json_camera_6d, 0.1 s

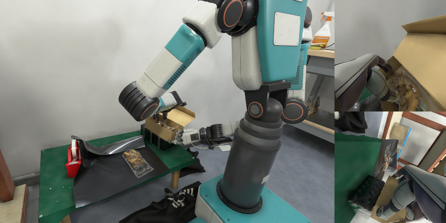R 48 140 958, -67 -2 74, -72 25 -65, 58, tips 15 -6 123, 15 101 119, 7 33 70, -8 28 65, -16 31 56. L -47 53 1027, -15 84 52, 57 50 -65, 60, tips 15 -10 122, 24 -85 123, 6 -85 123, -9 -31 78, -18 -32 70. Camera 622, 6 -91 -42
{"right": {"position": [0.048, 0.140, 0.958], "rotation": [0.172, 0.968, 0.180, -0.719, 0.249, -0.649], "gripper": 0.058, "thumb": [0.015, -0.006, 0.123], "index": [0.015, 0.101, 0.119], "middle": [0.007, 0.033, 0.070], "ring": [-0.008, 0.028, 0.065], "little": [-0.016, 0.031, 0.056]}, "left": {"position": [-0.047, 0.053, 1.027], "rotation": [0.808, -0.203, 0.553, 0.571, 0.502, -0.650], "gripper": 0.060, "thumb": [0.015, -0.010, 0.122], "index": [0.024, -0.085, 0.123], "middle": [0.006, -0.085, 0.123], "ring": [-0.009, -0.031, 0.078], "little": [-0.018, -0.032, 0.070]}}

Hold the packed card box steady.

{"right": {"position": [0.048, 0.140, 0.958], "rotation": [0.172, 0.969, 0.179, -0.719, 0.248, -0.649], "gripper": 0.042, "thumb": [0.016, 0.008, 0.124], "index": [0.016, 0.092, 0.122], "middle": [0.007, 0.033, 0.070], "ring": [-0.008, 0.029, 0.063], "little": [-0.016, 0.031, 0.057]}, "left": {"position": [-0.045, 0.039, 1.020], "rotation": [0.808, -0.204, 0.552, 0.571, 0.502, -0.650], "gripper": 0.060, "thumb": [0.015, -0.010, 0.122], "index": [0.024, -0.085, 0.123], "middle": [0.006, -0.085, 0.123], "ring": [-0.009, -0.031, 0.077], "little": [-0.018, -0.033, 0.071]}}
